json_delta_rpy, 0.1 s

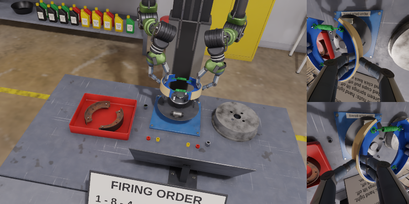R 409 -98 1057, 18 35 -92, -6 94 34, 2, tips 0 -12 144, 12 7 146, -12 7 146. L 408 92 1058, 19 -34 -92, 7 94 -33, 2, tips 0 10 144, 12 -10 146, -12 -10 146. Base. Camera 1408 -44 1821, -74 -6 -67, -15 99 7

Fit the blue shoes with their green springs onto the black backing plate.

{"right": {"position": {"x": 1.5, "y": 0.7, "z": -10.0}, "rotation": {"roll": 0.0, "pitch": 1.6, "yaw": 0.0}, "grip": 0.00}, "left": {"position": {"x": 1.6, "y": 1.3, "z": -10.6}, "rotation": {"roll": -0.2, "pitch": 1.6, "yaw": 0.0}, "grip": 0.00}}
